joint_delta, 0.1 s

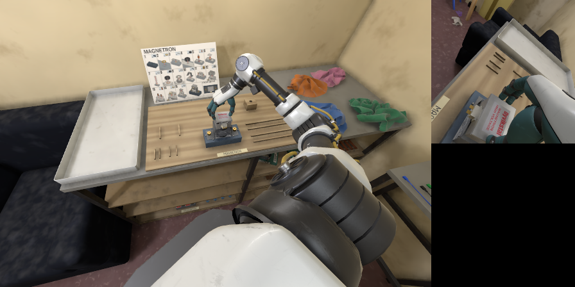R joints 17 58 95 91 -88 -53, 430 -422 177, -1 1 -100, 47 88 0, 59, tips 16 11 125, 24 85 125, 6 86 125, -10 43 56, -22 42 51. Torso joints 442. Base. Head -41 53. Camera 47 -55 677, 45 -39 -80, -65 -76 0

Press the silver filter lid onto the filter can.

R522481482486466505485t501515498i500492500m500494499r500500500l500500500 B500500500 E500500
